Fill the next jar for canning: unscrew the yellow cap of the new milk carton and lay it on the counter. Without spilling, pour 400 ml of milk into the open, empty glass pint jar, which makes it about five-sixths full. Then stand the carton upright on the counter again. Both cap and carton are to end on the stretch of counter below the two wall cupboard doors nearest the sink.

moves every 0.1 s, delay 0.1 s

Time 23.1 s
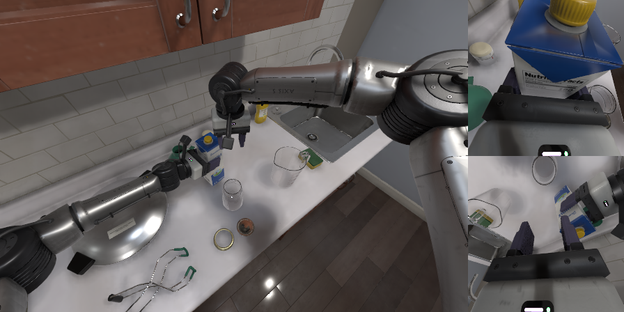C550 R497597339500600499400500496049e568538301 L480628352569526567570500428068e399593260 E485550

R478501516501549500500
R480502515501548500500
R481502514500546500500
R482502513500544500500
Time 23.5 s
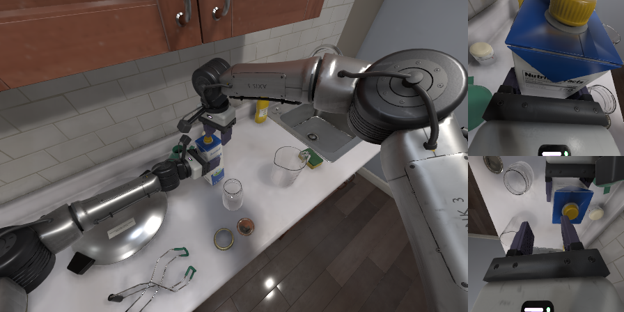C550 R487597345499600500423500564049e555538300 L480628352569526567570500428068e399593260 E485550

R485502511501541500500
R488502509501538500500
R490502508500535500500
R492501506500530500500
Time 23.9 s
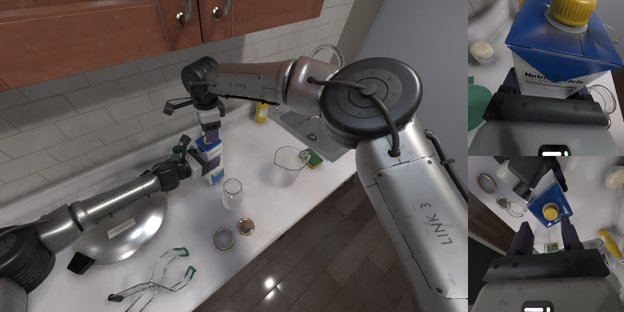C550 R481598350499600500475500597049e545540300 L480628352569526567570500428068e399593260 E485550

R495500504501518500500
hold
hold
R500500500
